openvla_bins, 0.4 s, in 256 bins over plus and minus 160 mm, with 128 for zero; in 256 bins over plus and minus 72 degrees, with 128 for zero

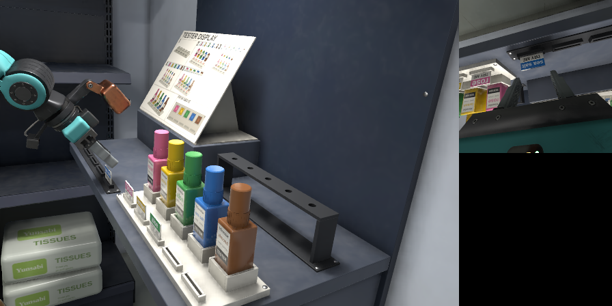R -283 9 849, 51 64 57, -52 -31 80, 60. Camera 1165, 9 -95 -31

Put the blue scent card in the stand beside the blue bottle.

126 154 136 128 128 128 138
